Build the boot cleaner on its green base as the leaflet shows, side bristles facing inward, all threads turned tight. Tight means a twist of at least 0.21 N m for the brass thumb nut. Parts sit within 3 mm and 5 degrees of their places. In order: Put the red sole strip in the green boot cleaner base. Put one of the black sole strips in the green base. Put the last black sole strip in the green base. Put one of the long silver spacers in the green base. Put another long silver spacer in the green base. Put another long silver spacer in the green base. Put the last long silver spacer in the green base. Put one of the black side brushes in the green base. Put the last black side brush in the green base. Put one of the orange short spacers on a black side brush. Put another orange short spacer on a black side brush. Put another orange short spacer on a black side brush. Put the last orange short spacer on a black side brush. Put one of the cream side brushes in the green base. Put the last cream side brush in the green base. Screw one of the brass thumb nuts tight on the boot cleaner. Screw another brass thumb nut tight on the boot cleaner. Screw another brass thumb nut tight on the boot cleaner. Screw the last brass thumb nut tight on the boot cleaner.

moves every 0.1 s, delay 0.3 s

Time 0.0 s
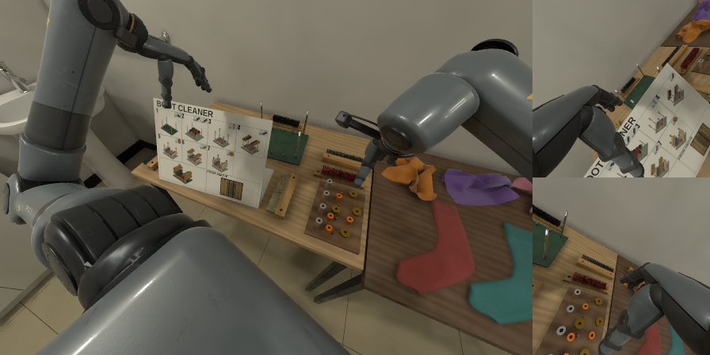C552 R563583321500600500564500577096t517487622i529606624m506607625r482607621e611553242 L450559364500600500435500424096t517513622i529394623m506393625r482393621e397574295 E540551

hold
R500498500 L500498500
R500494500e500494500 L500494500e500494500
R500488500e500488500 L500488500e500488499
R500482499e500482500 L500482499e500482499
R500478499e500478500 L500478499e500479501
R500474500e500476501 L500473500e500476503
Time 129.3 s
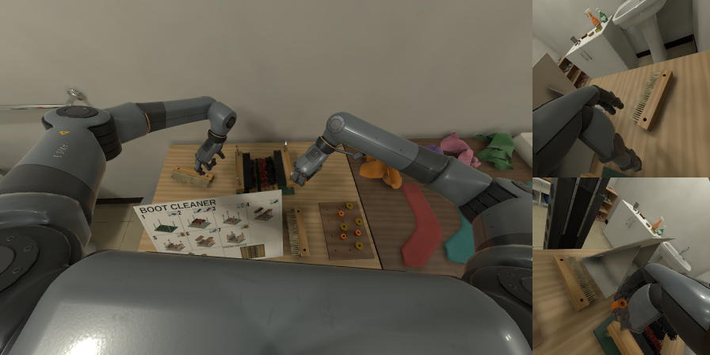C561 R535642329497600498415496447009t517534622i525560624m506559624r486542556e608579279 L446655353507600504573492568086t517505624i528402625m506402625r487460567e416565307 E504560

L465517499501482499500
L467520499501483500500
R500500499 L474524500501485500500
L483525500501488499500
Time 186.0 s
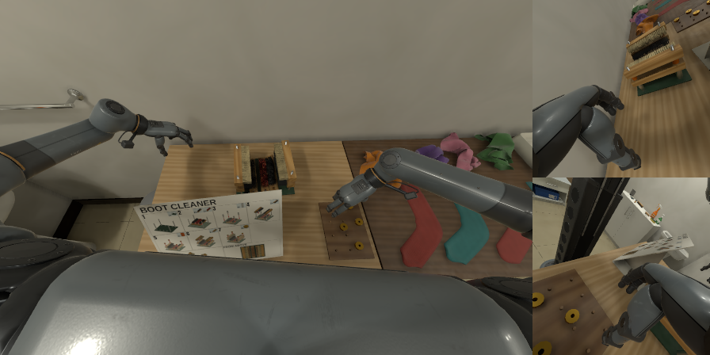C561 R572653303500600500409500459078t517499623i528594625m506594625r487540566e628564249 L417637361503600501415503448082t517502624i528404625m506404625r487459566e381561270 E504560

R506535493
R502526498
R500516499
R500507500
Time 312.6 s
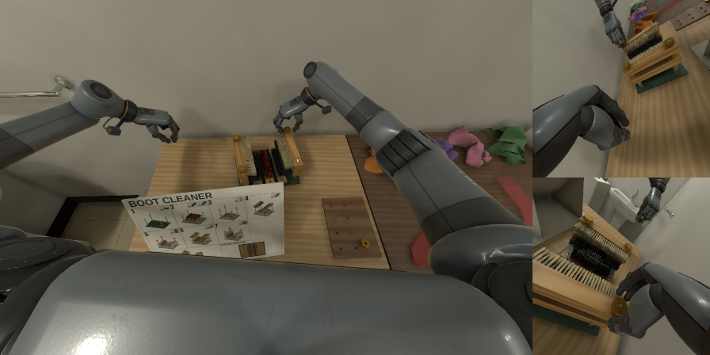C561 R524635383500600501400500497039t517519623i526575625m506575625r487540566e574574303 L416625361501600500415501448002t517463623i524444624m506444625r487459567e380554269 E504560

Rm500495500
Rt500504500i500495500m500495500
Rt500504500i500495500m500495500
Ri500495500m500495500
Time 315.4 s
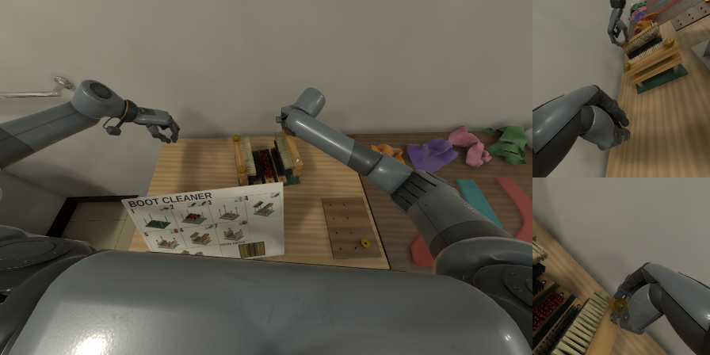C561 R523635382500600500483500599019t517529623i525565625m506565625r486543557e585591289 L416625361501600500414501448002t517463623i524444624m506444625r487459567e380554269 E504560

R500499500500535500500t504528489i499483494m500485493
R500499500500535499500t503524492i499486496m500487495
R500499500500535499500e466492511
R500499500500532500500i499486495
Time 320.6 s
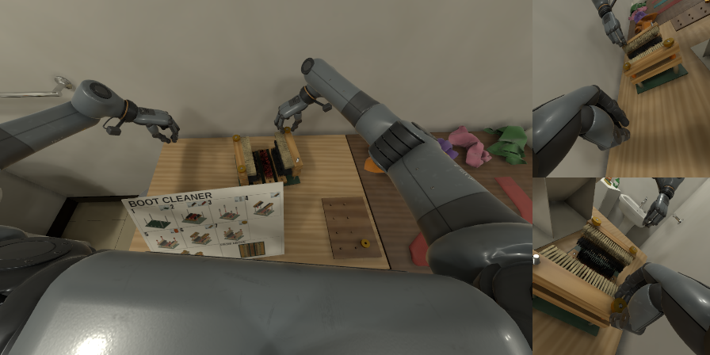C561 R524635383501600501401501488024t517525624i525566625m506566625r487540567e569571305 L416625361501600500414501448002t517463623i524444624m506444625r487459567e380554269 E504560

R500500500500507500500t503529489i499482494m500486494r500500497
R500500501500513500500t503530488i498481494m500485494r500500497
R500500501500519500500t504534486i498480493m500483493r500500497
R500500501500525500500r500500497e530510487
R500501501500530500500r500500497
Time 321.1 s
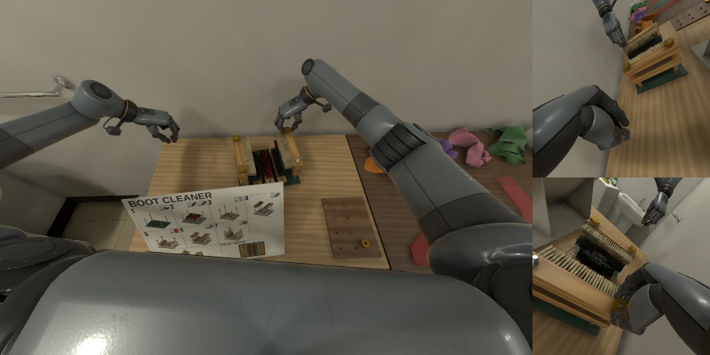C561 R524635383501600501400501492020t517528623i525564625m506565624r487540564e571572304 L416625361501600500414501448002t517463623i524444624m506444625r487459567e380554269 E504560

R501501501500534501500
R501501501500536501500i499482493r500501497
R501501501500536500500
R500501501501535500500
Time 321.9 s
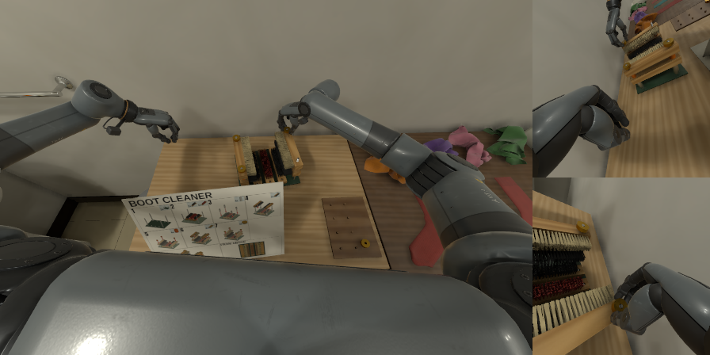C561 R523635382500600500430500571019t516528623i525563625m506564624r487541557e591581293 L416625361501600500414501448002t517463623i524444624m506444625r487459567e380554269 E504560

R500500500501535500500
R501500500500530500500
R501500500500524500500
R501500500500521500500
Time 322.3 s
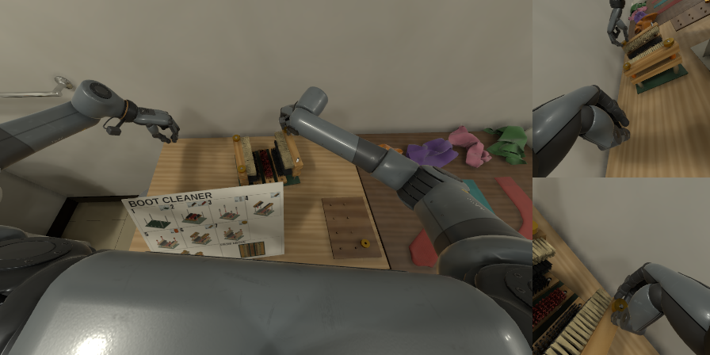C561 R522635382500600500474500597019t515528623i525563625m506565624r487542557e588588290 L416625361501600500414501448002t517463623i524444624m506444625r487459567e380554269 E504560

R501500500500521500500
R501500500500521500500e483501506
R500500500500521500500t507534485m500483492r500501500
R500500500500521500500
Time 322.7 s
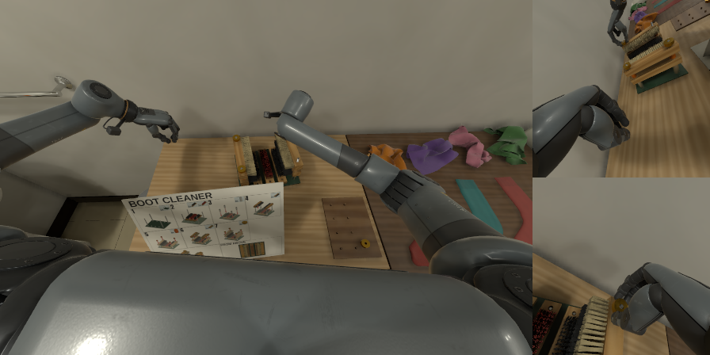C561 R523635383500600501513499599019t515528623i525563625m506565624r487542557e580592290 L416625361501600500414501448002t517463623i524444624m506444625r487459567e380554269 E504560

R500500500500521500500
R500500500500521499500
R500500500499521499500
R501500500499521500500
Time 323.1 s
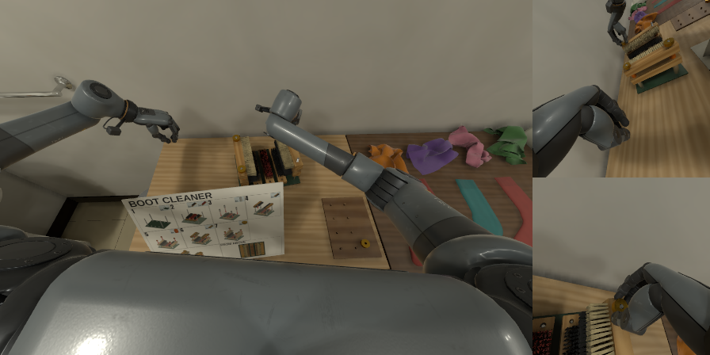C561 R522635383500600501543499590019t515528623i525563625m506565624r486543557e573593292 L416625361501600500415501448002t517463623i524444624m506444625r487459567e380554269 E504560

R501500499500521500500
R501500499500521500500
R500500499500521500500
R500500499500521500500
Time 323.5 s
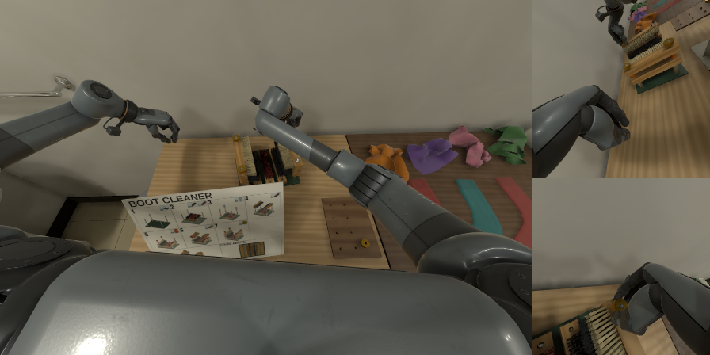C561 R523635383500600500569500573019t515528623i525563625m506565624r486543557e563592295 L416625361501600500415501448002t517463623i524444624m506444625r487459567e380554269 E504560

R500500499500520500500e479488507
R500500499500513500500t509533485m500482491
hold
hold
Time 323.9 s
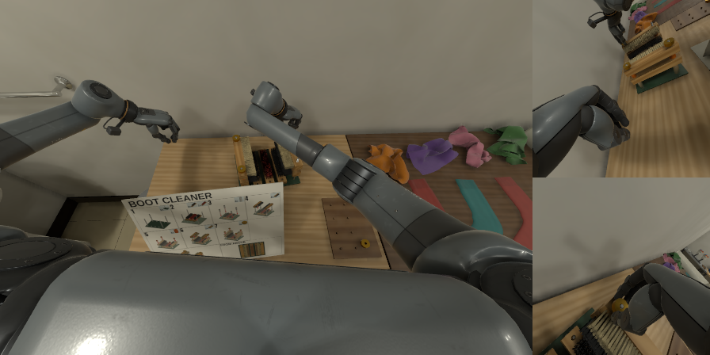C561 R523635384500600501588499548019t515529623i525563625m506565625r486543557e553589297 L416625361501600500415501448002t517463623i524444624m506444625r487459567e380554269 E504560

Rt506525491i499487495m500486494
R500499499t501509498i500495499m500495499
Rt499500500i500501500m500501500
R500499499500498500500t499499500i500501500m500501500
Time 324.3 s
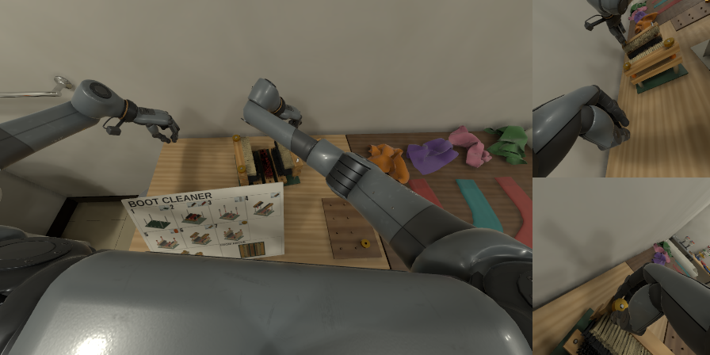C561 R523635384501600501593499538019t516529623i525563625m506565624r486543557e549586298 L416625361501600500414501448002t517463623i524444624m506444625r487459567e380554269 E504560

R500500498499487500500t500499500i500502500m500502500
R501501498499475501500t500498500i500502500m500502500
R501500498500469501500t500495500i501506500m500505500r500499501
R501500498500468500500t500491500i501510500m500508500r500499505
R500500499500469500500t501493500m500505500r500497507
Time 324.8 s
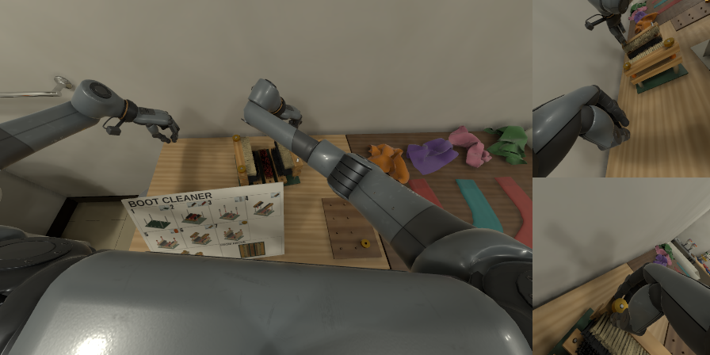C561 R523635383501600500590499544024t516526623i525565625m506568625r486543557e552588297 L416625361501600500414501448002t517463623i524444624m506444625r487459567e380554269 E504560

R500500500500469500500t501496501i500504500r500498507e533502493
R500500500500469501500t501500501r500499505
R500500499499469501500r500500503
R501500499500469500500t500501500
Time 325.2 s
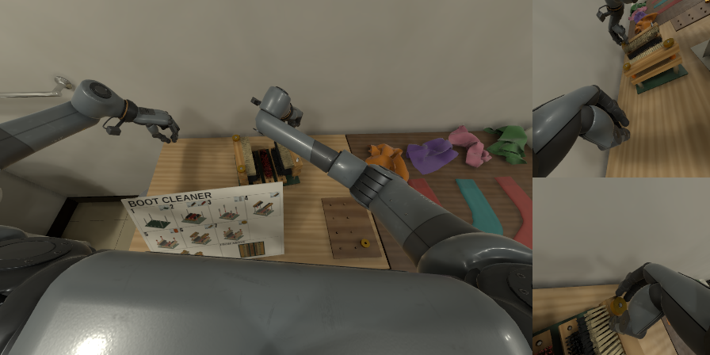C561 R523635383501600500561499579039t516519623i526574625m506575625r487541561e566593294 L416625361501600500414501448002t517463623i524444624m506444625r487459567e379554269 E504560

R501500499500469500500r500500501
R501500500500469501500e525490496
R501500500500469501500
R501500500500469500500
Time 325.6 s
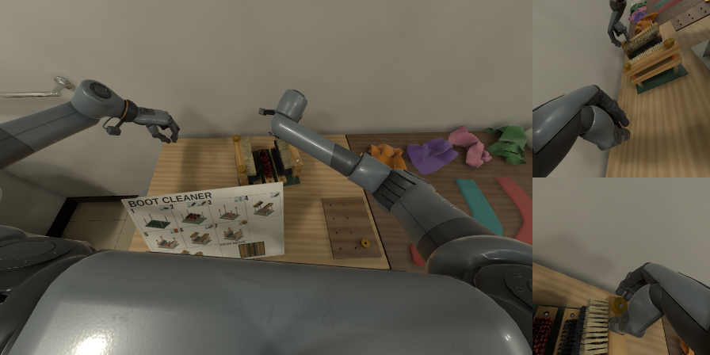C561 R523635382501600500518500598039t517519624i526575625m506575625r487540566e579592291 L416625361501600500414501448002t517463623i524444624m506444625r487459567e379554269 E504560

R500500500500471500500
R501499500500482501500
hold
hold
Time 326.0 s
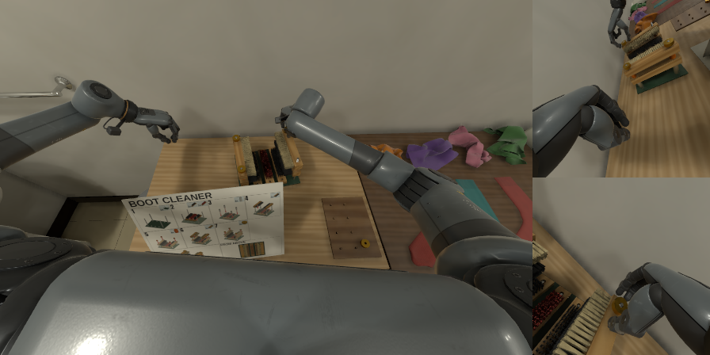C561 R523635382501600500472500596039t517519624i526575625m506575625r487540566e588588290 L416625361501600500414501448002t517463623i524444624m506444625r487459567e380555269 E504560

R500500500
Rt500503500i500496500m500497500
Rt500505500i499494500m500495500
R500500500t500505500i499494500m500495500
Rt500505500i499494500m500494500
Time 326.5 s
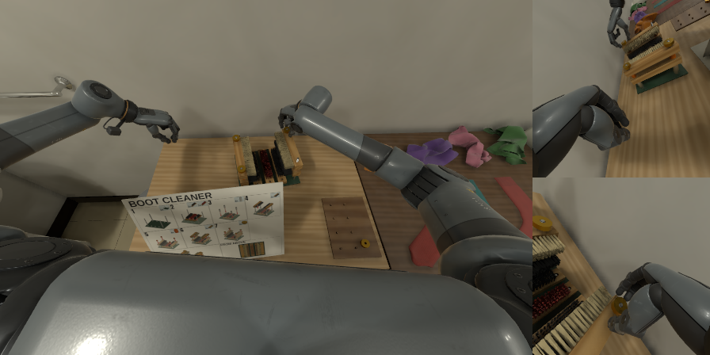C561 R523635382500600500457500590039t517519624i526575625m506575625r487540566e590586290 L416625361501600500414501448002t517463623i524444624m506444625r487459567e380555269 E504560

Rt500505500i499494500m500494500
Rt500505500i499493500m500494500
Rt500505500i500499500m500500499
Rt501506498i500495498m500496498
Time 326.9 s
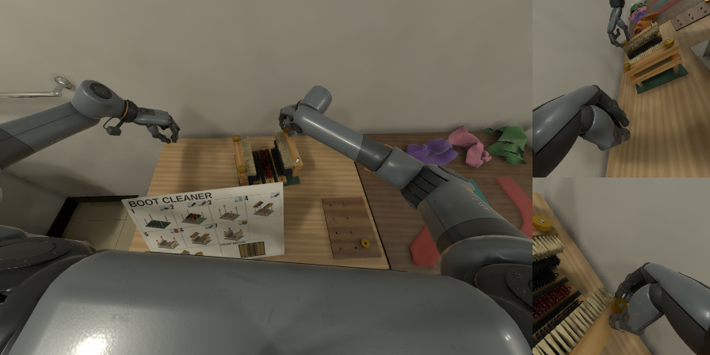C561 R523635382500600500457500590028t517524624i525568625m506569625r487540566e590586290 L416625361501600500414501448002t517463623i524444624m506444625r487459567e380554269 E504560

Rt502520494i499488496m500489496r500500498
Rt504531487i498481493m500482493r500500497
R500500500500501500500t504534485i498479493m500481492
R500500501500508500500t504534485i498479493m500481492r500500497
R500500501500516500500t504534485r500500497
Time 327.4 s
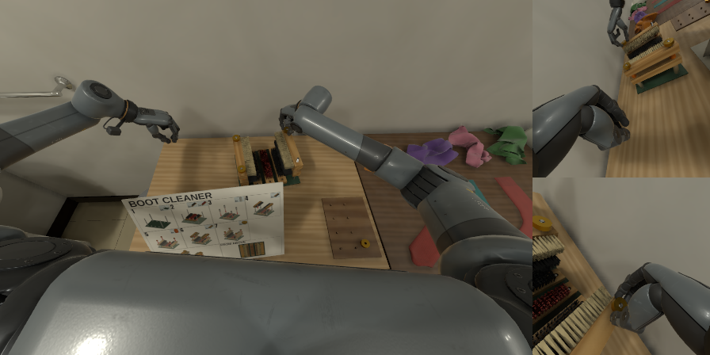C561 R523635382500600500457500590021t517529623i525566625m506567625r487540566e590586290 L416625361501600500414501448002t517463623i524444624m506444625r487459567e380554269 E504560

R500500501500521500500
R501500501500522500500i498481493r500500497
R501500501500522500500t509535484i499482493m500481491
R502500501500521499500
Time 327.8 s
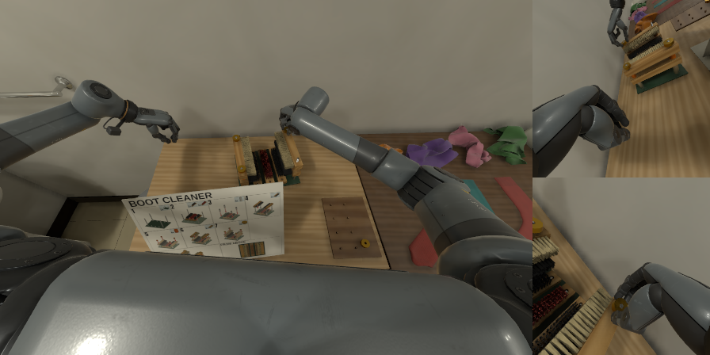C561 R522635382500600500468500595019t515529623i525563625m506566625r487540562e588588290 L416625361501600500414501448002t517463623i524444624m506444625r487459567e380555269 E504560

R502500501500516499500t512536484r500501498
R502500501500511500500e494500503
R502500500500506500500
Rt513536484r500501498
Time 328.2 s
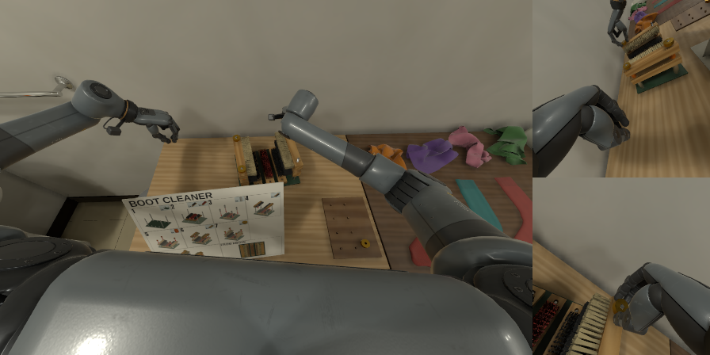C561 R522635383500600500499500600019t511529623i525562625m506566625r487540559e583591290 L416625361501600500414501448002t517463623i524444624m506444625r487459567e380554269 E504560

hold
hold
R502499500t507519494i499491497m500490496
Rt499500500i500499500m500499500r500499501
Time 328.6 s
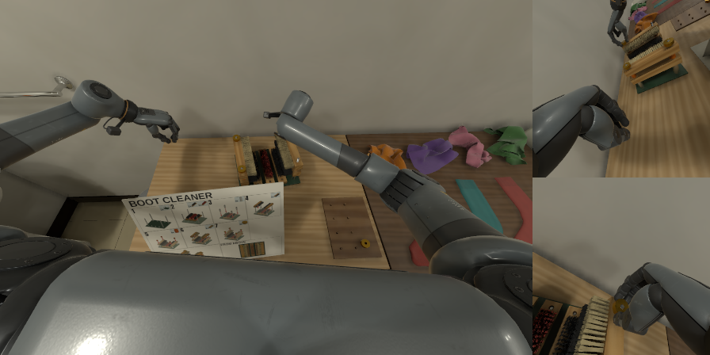C561 R522635383500600501508499600019t511528623i525562625m506566625r487542558e581591291 L416625361501600500414501448002t517463623i524444624m506444625r487459567e380554269 E504560

Rt499499500i500501500m500501500
R502498500t500499500i500502500m500501500
R502492500t501499500i500502500m500502500
R502483500t501498500i500502500m500503500
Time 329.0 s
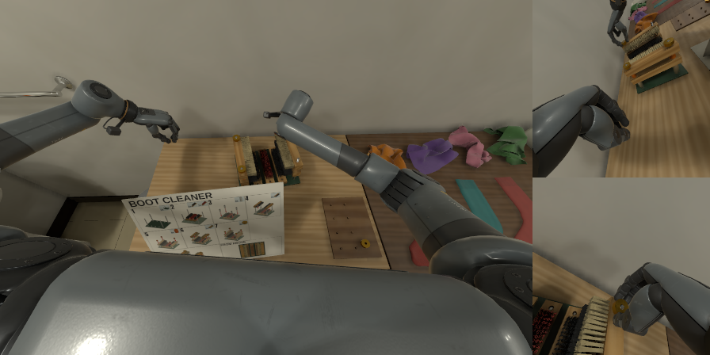C561 R522635383500600500508500600021t510526623i525562625m506567625r487542557e581591290 L416625361501600500414501448002t517463623i524444624m506444625r487459567e380554269 E504560

R500469499t503493500i501508500m500508500r500500504
R499457499t504489500i501514499m500512499r500499505
R498449500t504485500i502517499m500516499r500499506
R498446500t503489500i501512500m500511500r500499505e502479513 L499500499
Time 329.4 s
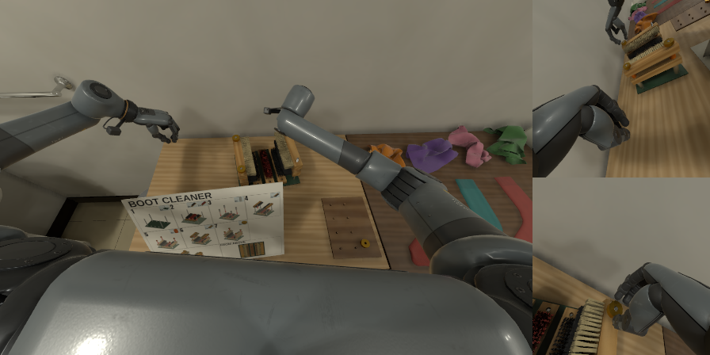C561 R523630383501600500509500600026t511525623i525565625m506569625r487541557e581590291 L416625361501600500414501448002t517463623i524444624m506444625r487459567e379554269 E504560

R501446497499498500500m500505500r500500504
R506447492500496500500r500500503
R518460481500492500500i500501500
R530475471500488500500t501500500 L501499500
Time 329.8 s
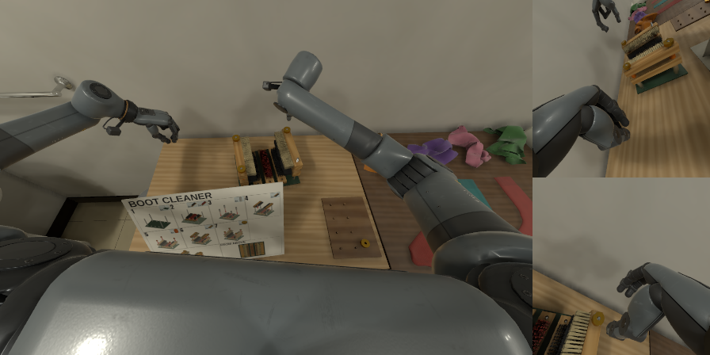C561 R522609383501600501509499600057t516510623i527583625m506585624r487540564e583584295 L416625361501600500414501448002t517463623i524444624m506444625r487459567e380554269 E504560

R537495465499485500500
R538510463499484500500
R538518462499484500500
R537520462499484500500e542503450
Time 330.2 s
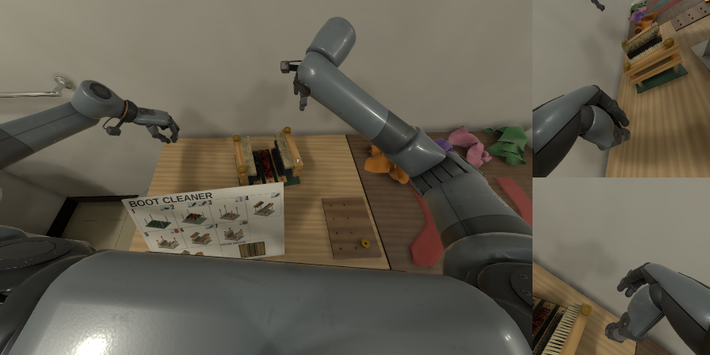C561 R531594374501600501495499600059t516509623i527584625m506585624r487540566e592580293 L416625361501600500414501448002t517463623i524444624m506444625r487459567e380554269 E504560

R537520462499484500500
R537520462499484500500
R538520463500485500500
R538520463500485500500
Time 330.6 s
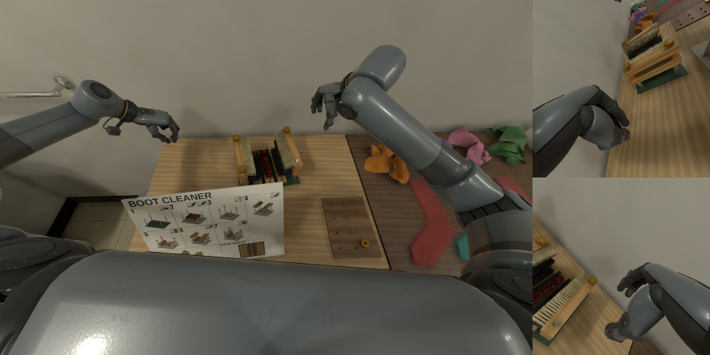C561 R547600357501600501471500596059t517509623i527585625m506585624r487540567e610583274 L416625361501600500414501448002t517463623i524444624m506444625r487459567e379554269 E504560

R537520463499485500500
R537520463499485500500 L500500500
R537520463499484500500
R537519462499484500500e503488454
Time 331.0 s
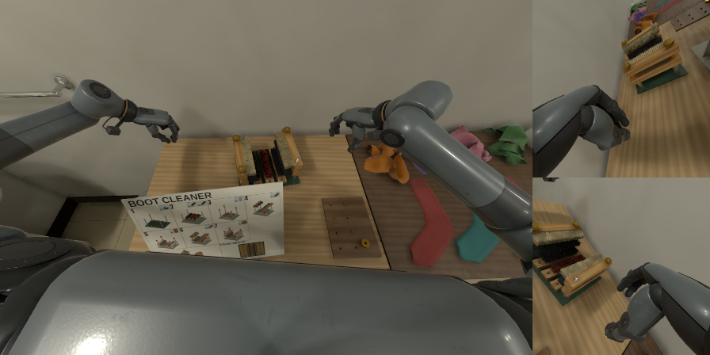C561 R563609341501600501450500587059t517509623i527585625m506585624r487540567e622579250 L416625361501600500414501448002t517463623i524444624m506444625r487459567e379554269 E504560

R536520462499485499500
R533523461499486499500
R529526460499488500500
R524530458499490500500
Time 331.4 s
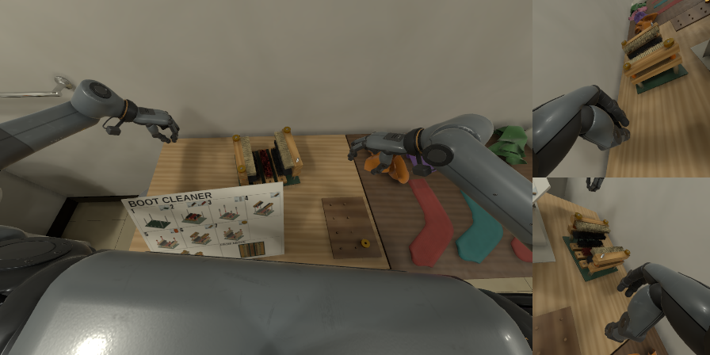C561 R578617325500600500431500573059t517509623i527585625m506585624r487540567e627572228 L416625361501600500414501448002t517463623i524444624m506444625r487459567e379554269 E504560

R515534457499493499500
R507536458499496499500
R502538459
R499539459
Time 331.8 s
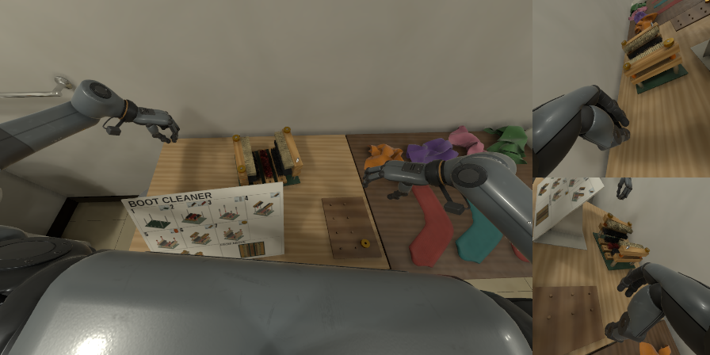C561 R589628308500600501420500560059t517509623i527585625m506585624r487540567e623573210 L416625361501600500414501448002t517463623i524444624m506444625r487459567e379554269 E504560

R497538460
R497538461
R498537467
R499534475
